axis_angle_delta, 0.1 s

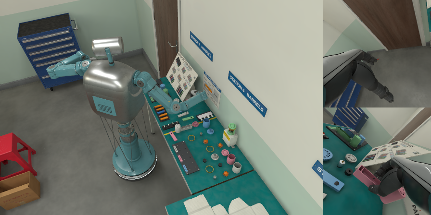R 381 -502 91, 19 16 -97, 72 64 25, 20, tips 15 27 124, 21 62 125, 4 63 126. L 335 458 245, 0 0 -100, -100 0 0, 96, tips 15 12 123, 21 -106 124, 4 -106 125. Base. Camera -1071 -948 1536, 62 33 -71, 40 -91 -7

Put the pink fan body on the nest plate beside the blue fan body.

right position: -4.8 1.6 1.8; rotation: 0.64 -0.20 0.74 0.7; gripper: 0.5; thumb: 0.2 2.1 -0.7; index: 0.0 -1.3 -0.4; middle: 0.0 -0.8 -0.3
left position: 0.0 0.0 0.0
base: 0.0 0.0 0.0
